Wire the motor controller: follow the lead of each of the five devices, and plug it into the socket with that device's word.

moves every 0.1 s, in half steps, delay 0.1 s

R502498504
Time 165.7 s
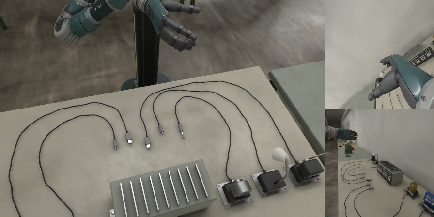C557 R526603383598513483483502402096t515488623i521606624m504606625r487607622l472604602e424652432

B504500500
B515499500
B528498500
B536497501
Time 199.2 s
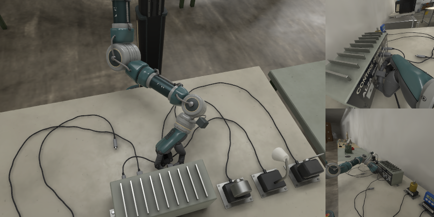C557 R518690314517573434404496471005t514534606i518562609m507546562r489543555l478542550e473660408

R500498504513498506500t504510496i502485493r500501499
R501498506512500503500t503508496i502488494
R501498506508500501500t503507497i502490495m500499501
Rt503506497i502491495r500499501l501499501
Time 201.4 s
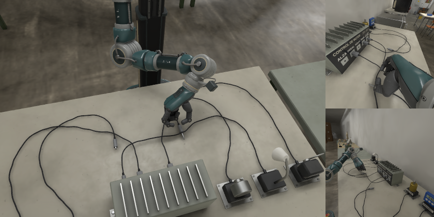C557 R524686355513588454404500472012t517528607i517566608m507543574r490540566l478539560e474669422

R513544546
R506540521
R501524506
hold
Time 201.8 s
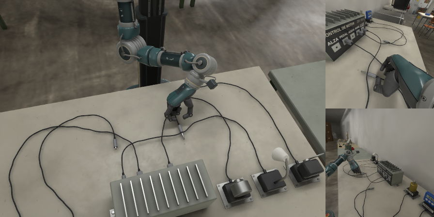C557 R526695364513589456404500473012t517528607i517566608m507543574r490540566l478539560e478674434

hold
R500512498
R501526492500496500500
R503530490
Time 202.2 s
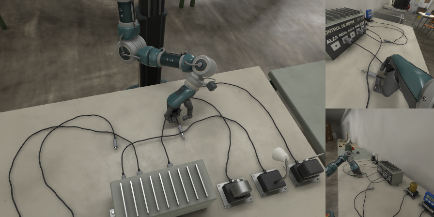C557 R526697363513589456404500472012t517528607i517566608m507543574r490540566l478539560e477674434

R503528492
R505518489
R506510487
R505502491
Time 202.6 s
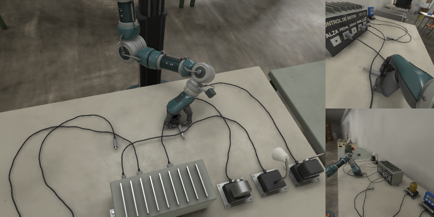C557 R527702360513589456404500471012t517528607i517566608m507543574r490540566l478539560e478675434

hold
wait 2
Rt500505500i501495500
hold
Ri501495500
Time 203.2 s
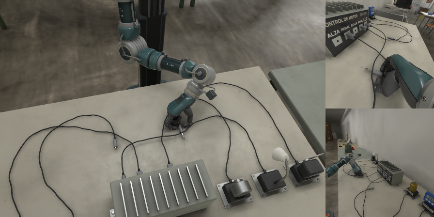C557 R527702359513589457404500471011t517529607i517565608m507543574r490540566l478539560e478674434

Rt500502500i500495500
Ri500495500
Rt500502500i500497500
Rt500500498i500498498
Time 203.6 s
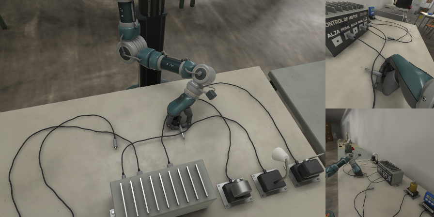C557 R527702359513589456404500471003t517533607i518559608m507543574r490540566l478539560e478674433

Rt501504497i501495497m500500498r500500497l501500498
Rt501508495i502491494m500500497
Rm500500497r500500497l501500497
Rt501509496i502490495m500500497r500500497l501500497
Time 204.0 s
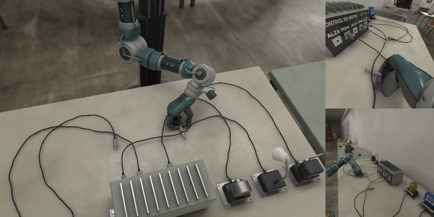C557 R527702359513589457404500471002t518534605i519557607m507543572r490540564l479539558e478674433

Ri502491496m500500497r500500497
R494498503502500502500m500500497r500500497l500500498
R481494508508500503500m500500497r500500497l500500498
R471492511516500504500
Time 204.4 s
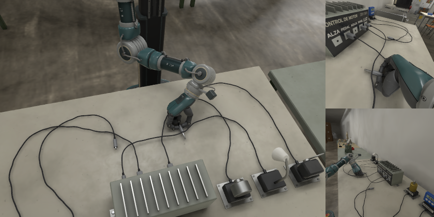C557 R527702359513589457404500471001t518534606i520557608m507543568r490540561l479539555e478674433

R467490510519500506500i501490495m500500497r500501497l500501498
R469490511519500506500
R469490511519500506500
R469492511519500506500m500501498r500501499l500501499e511504513
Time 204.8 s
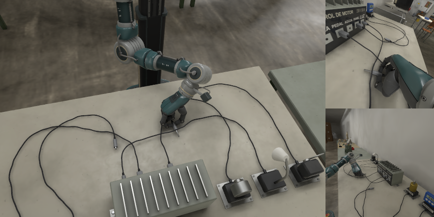C557 R520701361510595469404500471001t518534606i521557608m507543565r490541558l479540553e475674433

R471492509515500506500e525508529
R479496510509500505500e523506527
Rm500501499r499501499l500501499
hold
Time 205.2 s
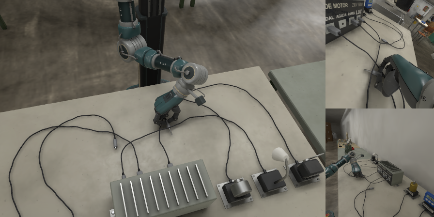C557 R514699363506598480404500471001t518534606i521557608m507544563r490542557l478541552e478675437

hold
hold
R487496513
R474496519e485508523
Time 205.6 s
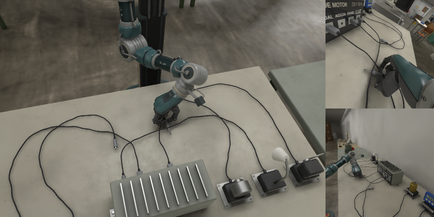C557 R513699364506598480404499471002t518534606i521557608m507545563r490542556l478542551e477675438

R467496524e485510528
R469496525e483508528
R467498524e477508526
R467498524e475506523
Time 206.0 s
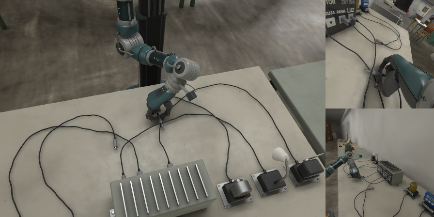C557 R506699368506598480404500471002t518534606i521557608m507545563r490542556l478542551e474677443

R465498524t502509496i500490494r500501500e473504523
R465498522
R469498521
R476498519
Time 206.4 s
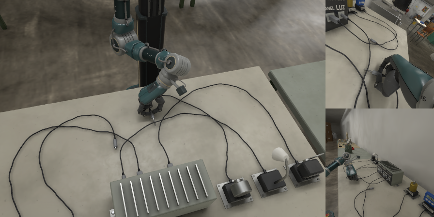C557 R499698373506598480404500471002t518534606i520557608m507545563r490543556l478542551e469678448

R485500512
R495500506
hold
hold
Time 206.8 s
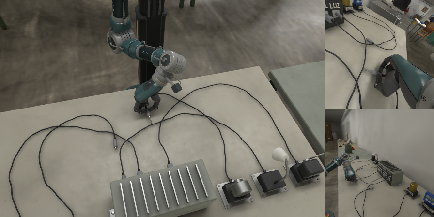C557 R496698374506598480404500471002t518534606i520557608m507545563r490543556l478542551e465679451

hold
hold
R502482502e519502506
R502464500e539504510
R501448488498502500500e552500502
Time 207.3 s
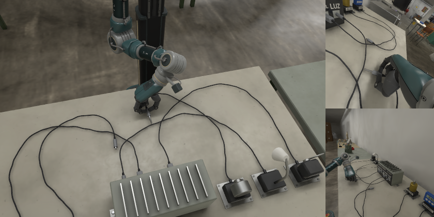C557 R496697374506598480404500471002t518534606i520557608m507545563r490543556l478542551e467679451

R501442470494502497500e554496486
R504456444491504495500
R505476420489504495500
R505490406487504494500
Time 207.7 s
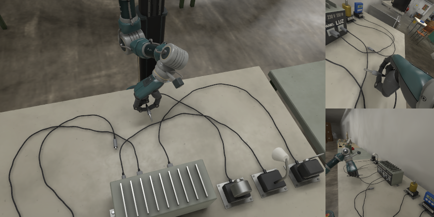C557 R496687367508597477404501473002t518534606i520557608m507545563r490543556l478542551e477678448

R507498404485506492500
R507500406485506492500
R508502410485504492500e510480447
R509508421487504494500e508480451
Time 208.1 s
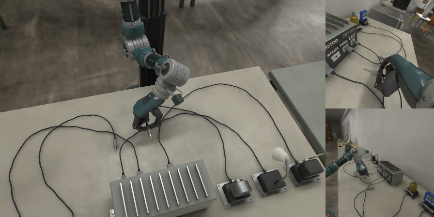C557 R498686346511594467403503476002t518534606i520557608m507545563r490543556l478542551e482674436

R510514433491504495500e509482457
R512518445
R513518453
R512516463e498484468
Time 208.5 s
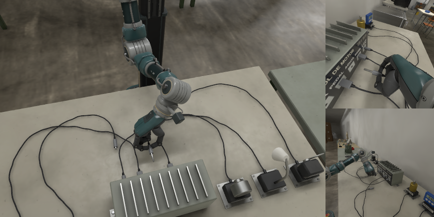C557 R500689329513591461403505478002t518534606i520557608m507545563r490543556l478542551e485670425

R509512475e485486468
R503506488e486492480
hold
R502498502t502509496
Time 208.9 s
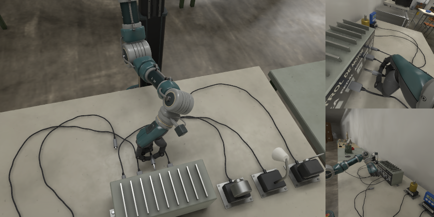C557 R501691324513591461403505478002t518534606i520557608m507545563r490543556l478542551e483668421

hold
hold
R503500494e495494489
R503498488e492490481
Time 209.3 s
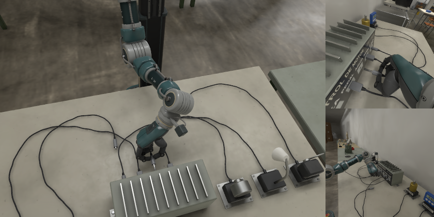C557 R502691324514591461403505478002t519534606i520557608m507545563r490543556l478542551e483668421

R503498488e490490481
R505498492e490492485
R504498496
R502498496
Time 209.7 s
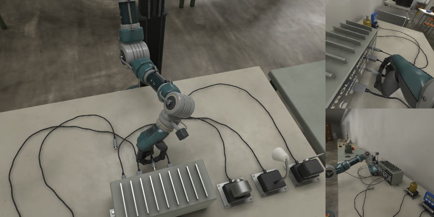C557 R502692321513591461403505478002t519534606i520557608m507545563r490543556l478542551e481666417

R503498492
R505498489
R506498487
R505498489
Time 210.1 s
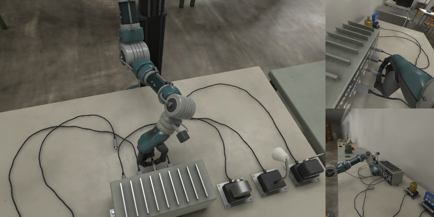C557 R503692319513591461403505478002t519534606i520557608m507545563r490543556l478542551e482665415

R503496492
hold
hold
hold
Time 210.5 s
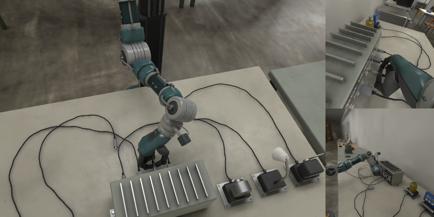C557 R503692317513591461403505478002t519534606i520557608m507545563r490543556l478542551e483664414

Rt503514493i502485490m500500501
R500498498t504520488i503480485
R503498494t504521488
R503498492498502500500t504522487i505479485
R505498491m500500499
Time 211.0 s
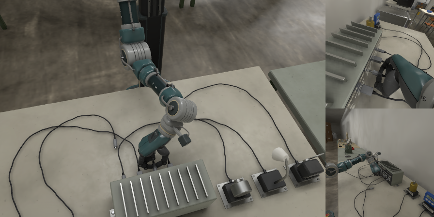C557 R504692316514591461403505478002t519534606i519556608m507545563r490543556l478542551e483663413

R505498489500504500500
R508498487
R508498483500504500500
R510498483
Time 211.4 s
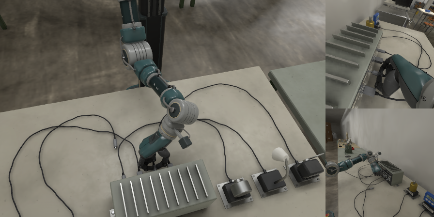C557 R504692315513591460402505480001t517534606i518557608m507545562r490543556l478542551e484662412

R512498483500504500500
R512498483
R512500485500502500500
Rt504522486
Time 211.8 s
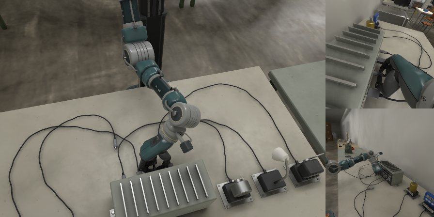C557 R504691313512591461402505483001t516535606i518557608m507545562r490543556l478542551e487659409

hold
hold
hold
R503500494498494500500t505518490i504481488r500500499e486500498
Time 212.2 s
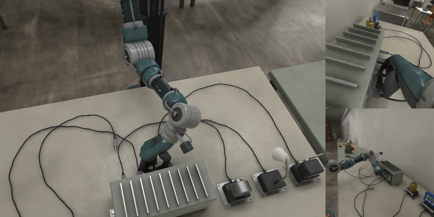C557 R504691313512591460402505483001t515535606i518557608m507545562r490543556l478542551e487659409

R498500502498488500500t504513493i503485491e471508505
R498500504500490500500t503510495i502488494
R500500504t502508496i502490495e482502496
R501500506t502507497i502492496e487500494
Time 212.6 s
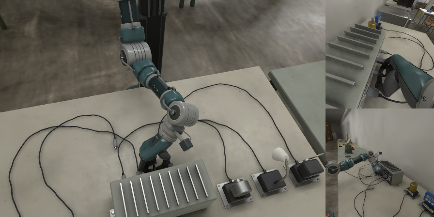C557 R504691313514591460403505478001t516535606i518557608m507545562r490543556l478542551e482661410

R501500508t501506497i501493496
Rt501505498i501494497
hold
Rt500504498i501495498
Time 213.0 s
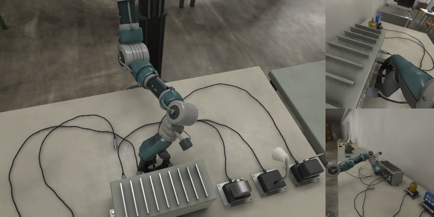C557 R504691313514591460403505477002t517534607i519557608m507545562r490543556l478542551e481661410

Rm500500501r500500501
Rt499503498i500496498l500500501
R499500508t500501499i500499499r499500500l500500501
R499498512t500499500i500501500m500500499r500500499l500500499
R496488520m500500499l500500499
R493474529t499498500i500501500
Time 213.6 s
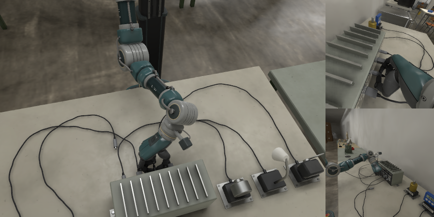C557 R504691314514591461403505477003t518533607i518558609m507545563r489543556l478542551e481661410

R484460538t500497500i500502500
R472458549498500502500t500494500i499508499m500499505r500499502l500500501
R451474557t500497500i499507499m500498507r500498506l501498505
R433492561498502504500m500499508r500499505l501498504
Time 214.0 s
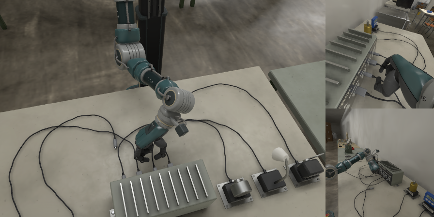C557 R500684322514591460403505477008t518529607i518561609m507545563r490542556l477542551e477665415

R423504562496502504500m499500506r500499507l501498506e429530554
R420508564496502504500m499500505l500500503e425526558
R420508564496502504500m500500503r500499504l500500503e427520562
R423512562496502504500r500500502
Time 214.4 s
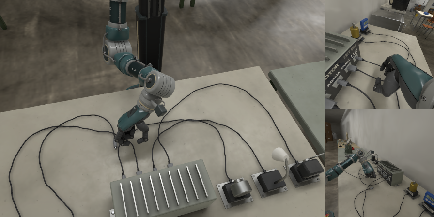C557 R484684335512590458402502478012t517528607i517566608m506543573r490540564l478539557e462671427

R431524555
R443536544498500502500l501500501
R467540526
R489536511
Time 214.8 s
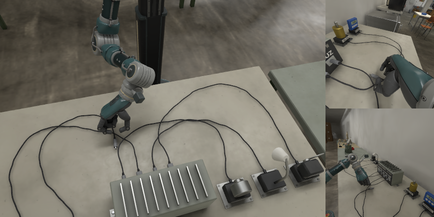C557 R469689346510589456402501479012t517528607i517566608m506543574r490540566l478540558e450674441

R500522504
R502506502l500499501
hold
hold
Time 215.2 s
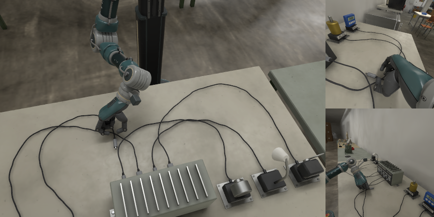C557 R468694347510589455402500479012t517528607i517566608m506543574r490540566l479539559e449675444

R505510489503502488500
R509522477505502476500e508498485
R509530477504500478500
R506530487502500486500
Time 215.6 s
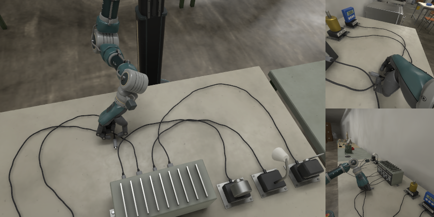C557 R469699343520588458403513480012t517528607i517566608m506543574r490540566l479539560e450674442

R504518496
R502506502500500498500
hold
hold
